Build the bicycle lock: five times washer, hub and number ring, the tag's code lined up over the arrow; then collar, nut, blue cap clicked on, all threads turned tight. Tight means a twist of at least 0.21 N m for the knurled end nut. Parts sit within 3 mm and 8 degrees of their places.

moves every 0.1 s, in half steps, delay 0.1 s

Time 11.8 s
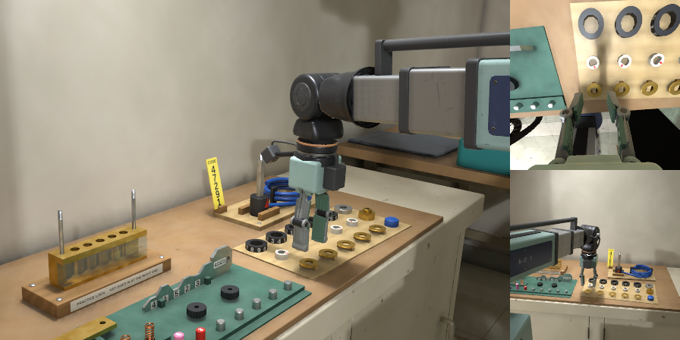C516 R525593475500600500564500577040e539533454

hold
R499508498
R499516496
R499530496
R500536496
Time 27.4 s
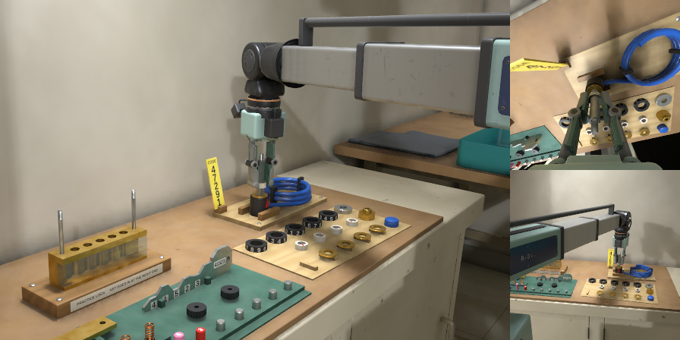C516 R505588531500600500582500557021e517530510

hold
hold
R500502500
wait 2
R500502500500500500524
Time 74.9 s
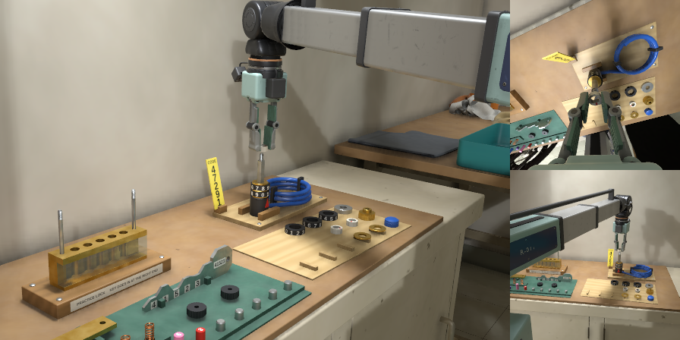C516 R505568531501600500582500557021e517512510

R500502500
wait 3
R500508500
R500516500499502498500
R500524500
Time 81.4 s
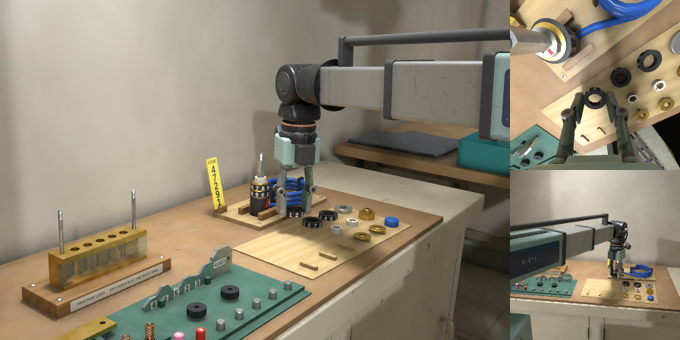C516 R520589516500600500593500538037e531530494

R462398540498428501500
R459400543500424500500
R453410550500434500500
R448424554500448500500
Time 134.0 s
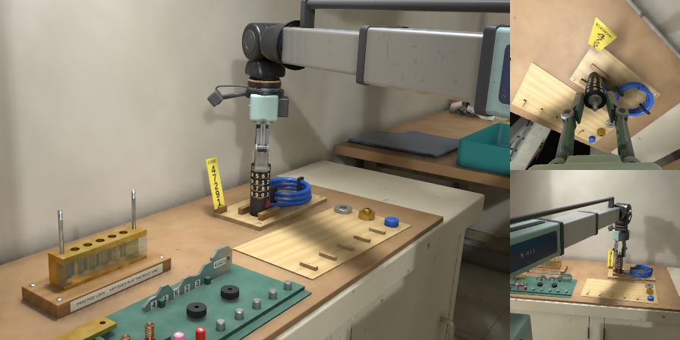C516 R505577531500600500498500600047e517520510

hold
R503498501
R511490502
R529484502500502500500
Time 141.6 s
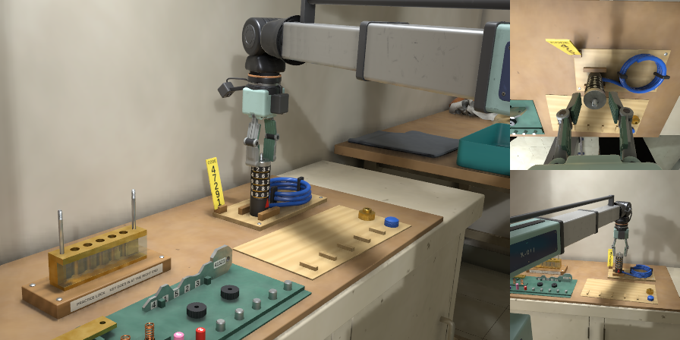C516 R505575532500600500556500583045e517518510

R512492491
R527486481500496500500
R559484465500482500500
R588492454500464500500
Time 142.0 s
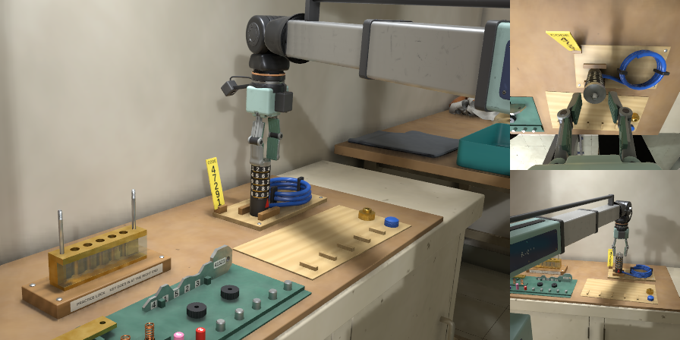C516 R509573529500600500553500585045e521516507

R608508464500442500500
R616526484500422500500
R614542508500408500500
R609550523499402498500
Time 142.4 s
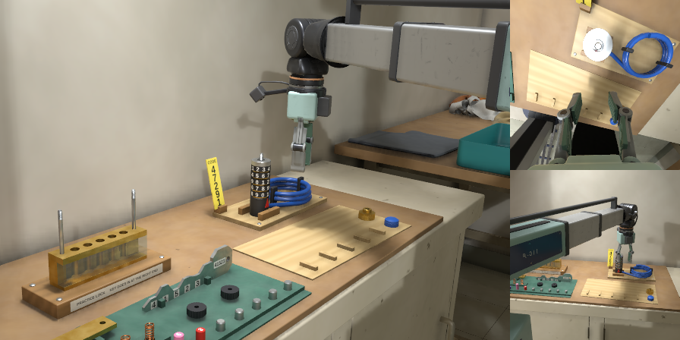C516 R526575524500600501521500598045e535518502

R605556535499402498500
R603558542499408498500
R604564544500426500500
R599562542500446500500
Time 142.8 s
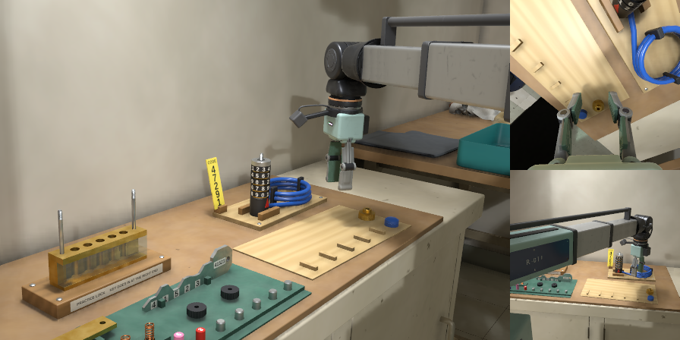C516 R547587531500600500459500591045e556528508

R581556534500470500500
R556544524
R530528512
hold
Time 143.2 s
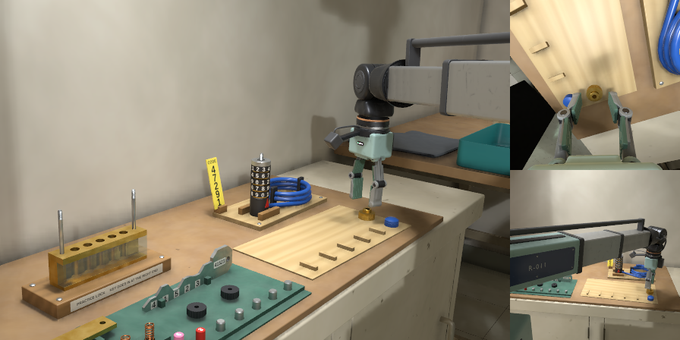C516 R559595536500600500447500585045e566536513

hold
hold
R500506500
R500512500
R500522500
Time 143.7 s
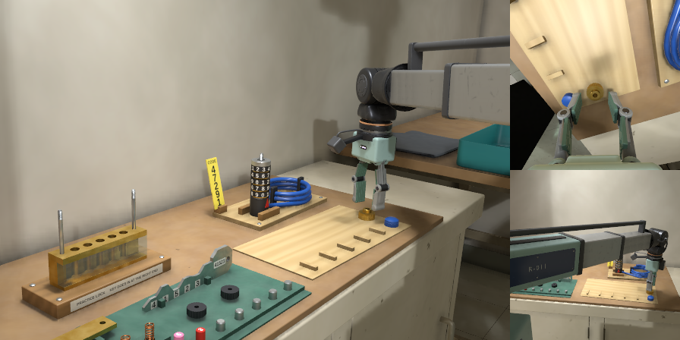C516 R560596536500600500447500585045e566536513

R500528500
R500526500
R500520500
R500512500
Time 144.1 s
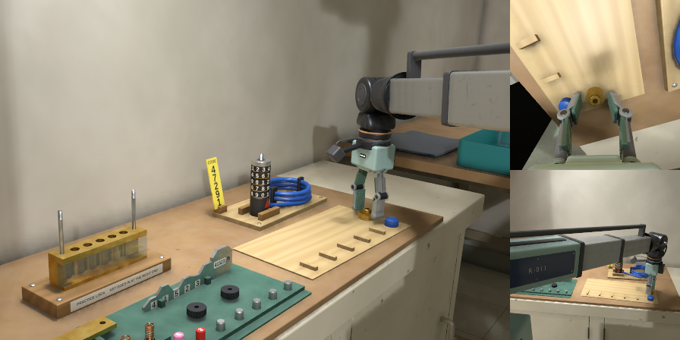C516 R560601536500600500448500585045e566541513

hold
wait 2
R500498500500500500479
hold
hold
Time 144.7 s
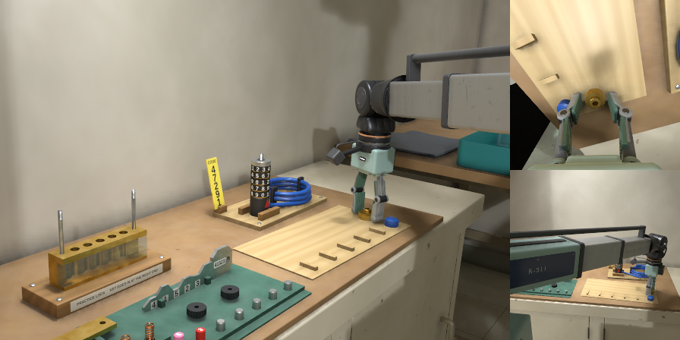C516 R560602536500600500448500585045e566541513

hold
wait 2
R500498500500500500492
R500486500
R496470500500498500500
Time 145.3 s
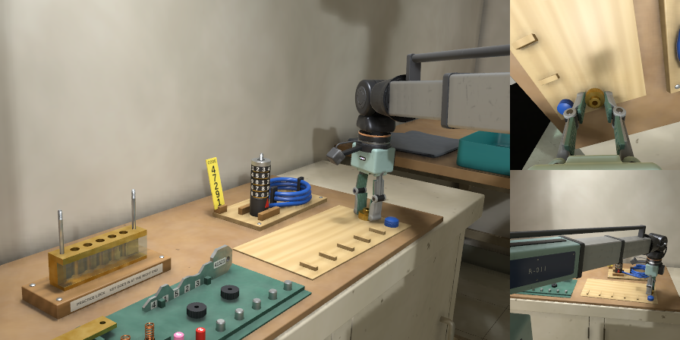C516 R560602536500600500448500585031e566541513

R475450497500494500500
R451434495500484500500
R427426493500466500500
R412426493500444500500
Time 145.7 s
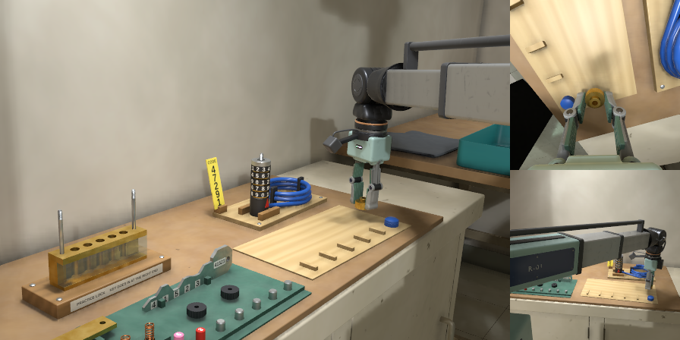C516 R554592536500600500442500582031e560532512

R405432493500426500500
R405436491500414500500
R407440492500410500500
R407442492500408500500
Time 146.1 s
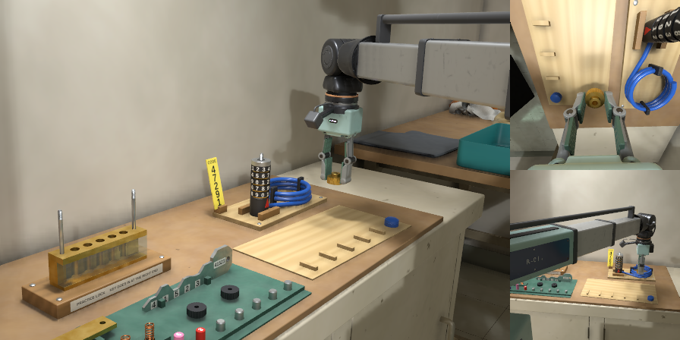C516 R540582535500600500416500554031e549524511

R405442491500410500500
R400442490498416501500
R396446490498434501500
R397454492501454502500
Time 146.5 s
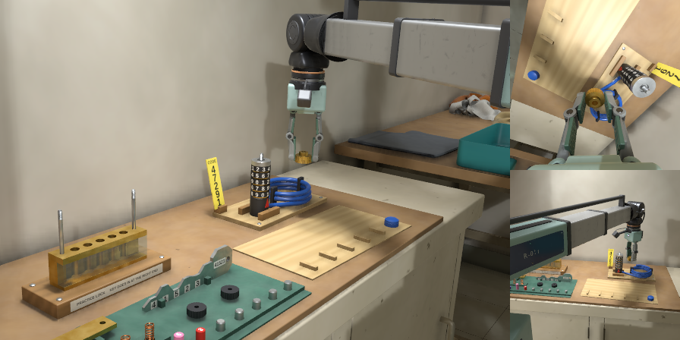C516 R523571533501600500400501502031e533515510

R412472493501474502500
R433490493
R463506497
R482512498
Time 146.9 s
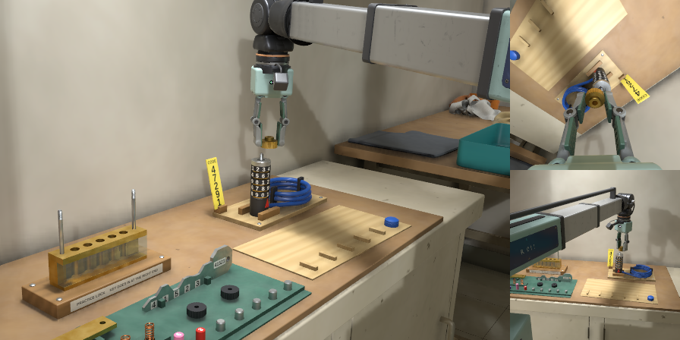C516 R506565532500600500402500481031e518510510

R496512500
R500510500
hold
hold
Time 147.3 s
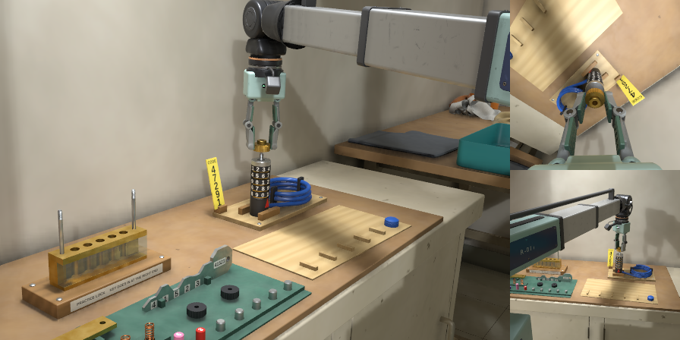C516 R505567532500600500402500481031e517511510

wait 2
R500500500501500497500
R500502500502500495500
hold
R500504500
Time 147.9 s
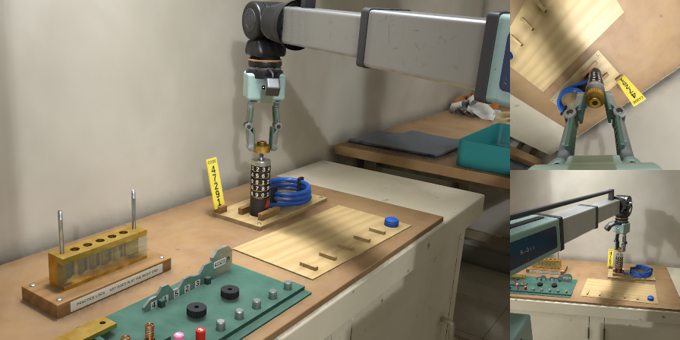C516 R505568532501600501402501481031e517512510

R500504500499500498500
R500506500
hold
R500502500
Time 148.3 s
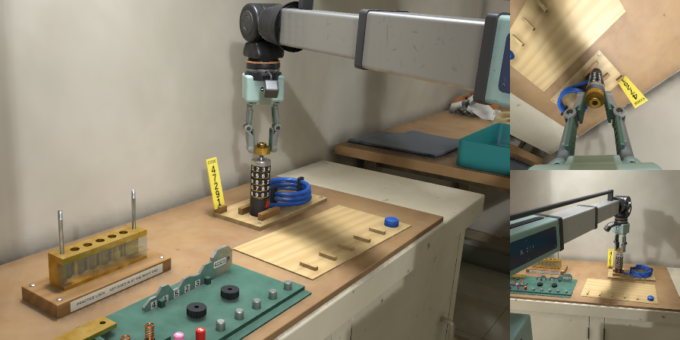C516 R505569532503600501402503481031e516513510

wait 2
R500504500
R500510500500502500500
R500510500499506503500
R502506499498514505500
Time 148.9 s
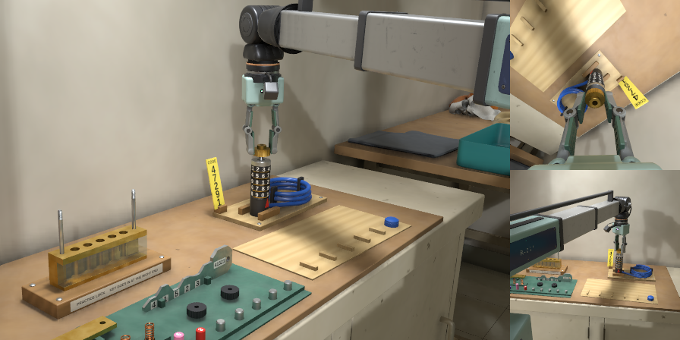C516 R505570532503600501402503481031e516513510

R502502499500534504500
R502502499501558504500
R499502498501588502500
R499502498501610502500
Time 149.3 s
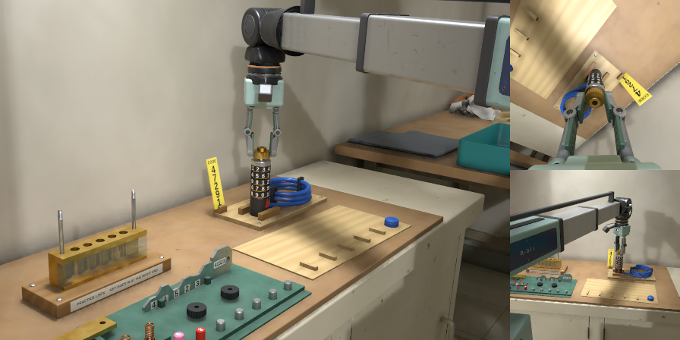C516 R505571532500600500400500506031e517514510

R499502498498622501500
R499500498500626500500
R500500500500628500500
R500500500500628500500
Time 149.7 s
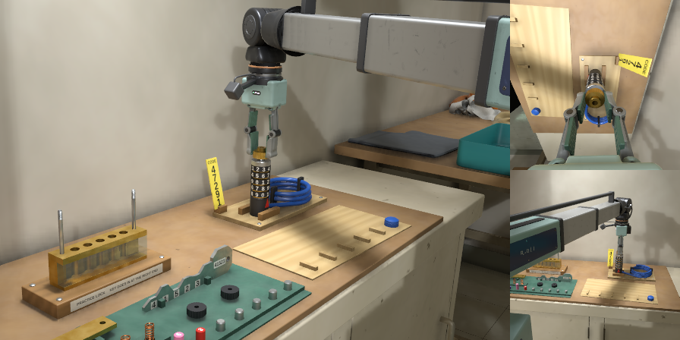C516 R505571532500600500430500571031e517514510

R500500500501630502500
R500500500501630502500
R500500500500628500500
R498500501500628500500
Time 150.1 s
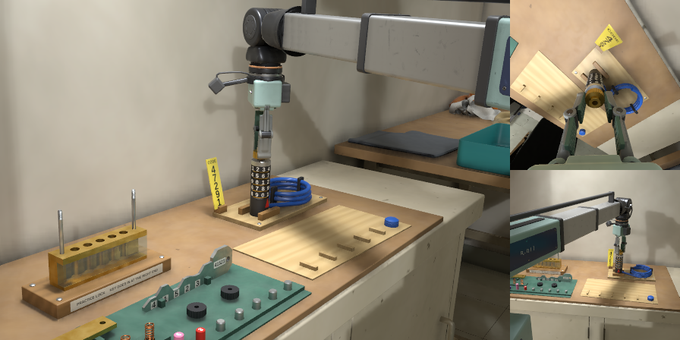C516 R505571531500600500491500600031e517514510

R498500501500628500500
R498500501500628500500
R498500501500628500500
R498500501500628500500
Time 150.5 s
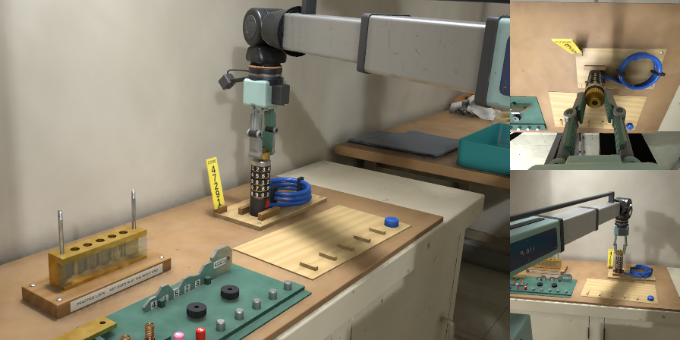C516 R505571531500600500571500570031e517514510

R500500500500628500500
R500500500500628500500
R501500502500630500500
R501500502500630500500
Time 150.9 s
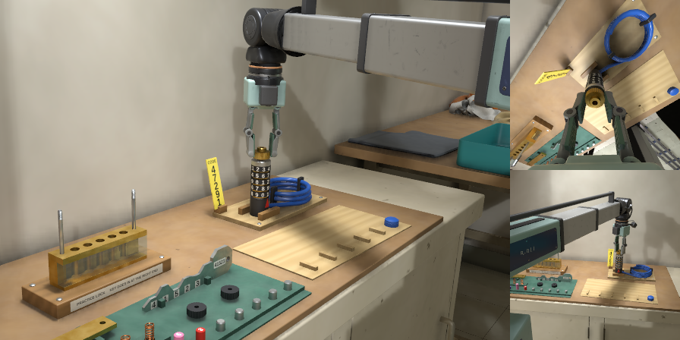C516 R505571531500600500600500499031e517514510

R501500502500628500500
R501500502500628500500
R501500502500628500500
R500500500500628500500
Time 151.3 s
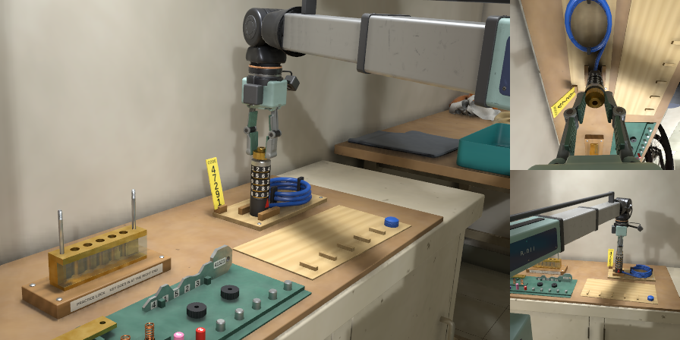C516 R505571531500600500577500436031e517514510

R500500500499628498500
R500500500499628498500
R502500499500630500500
R502500499500626500500
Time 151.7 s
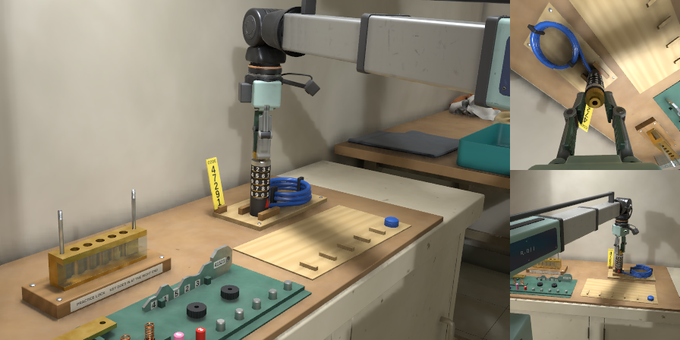C516 R505571531500600500509500400031e517514510

R502500499500612500500
R502500499500592500500
R502500499500558500500
R502498499500528500500
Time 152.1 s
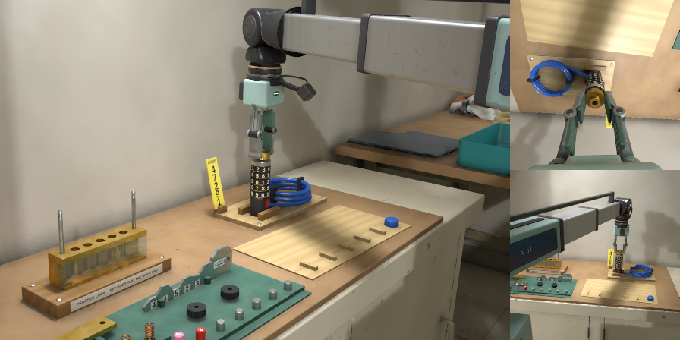C516 R505571532500600500443500418031e517514510

hold
hold
hold
R502500499500490500510
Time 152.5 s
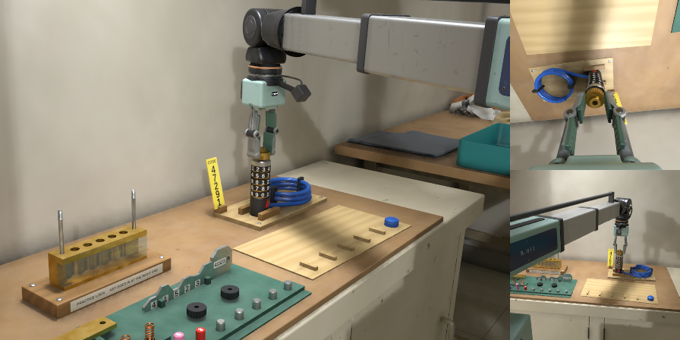C516 R505571532500600500433500426031e517514510

R502500499500476500508
R502500499499444498500
R500500500500414500500
R498500501500388500500
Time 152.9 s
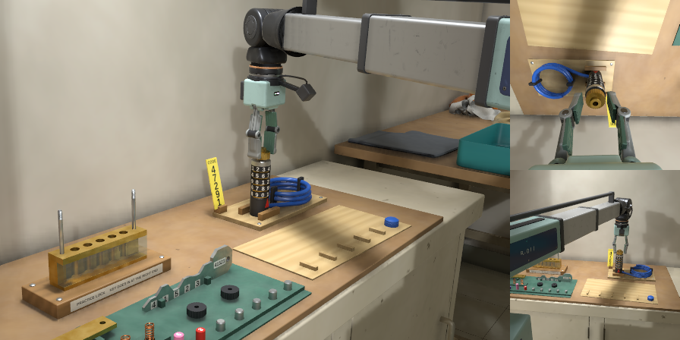C516 R505571531500600500457500410039e517514510

R500500500500374500500
R500500500500368500500
R500500500500366500500
R500500500500366500500
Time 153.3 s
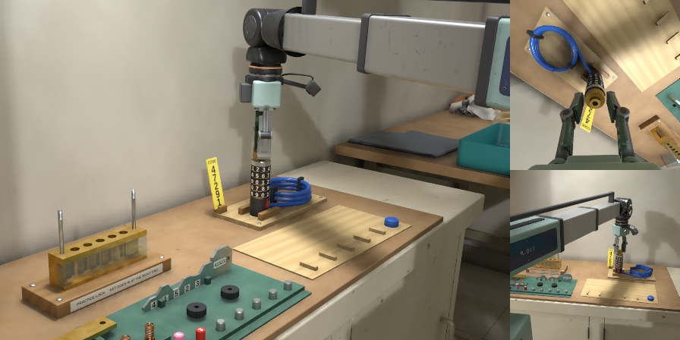C516 R505571531500600500533500406039e517514510

R500500500500366500500
R500500500500364500500
R500500500500364500500
R500500500500364500500
